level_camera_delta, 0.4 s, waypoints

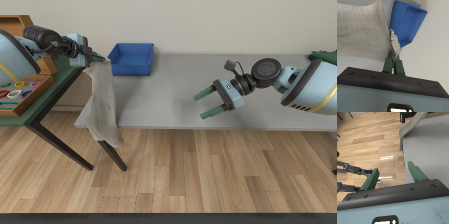R 115 333 322, -82 56 -10, -12 -1 99, 80. L -319 280 576, 26 62 74, 0 -76 65, 6. Base. Head 0 49. Camera 517, 0 75 66, 100 0 0

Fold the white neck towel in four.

L500486519507500500501 B500500500 E500499
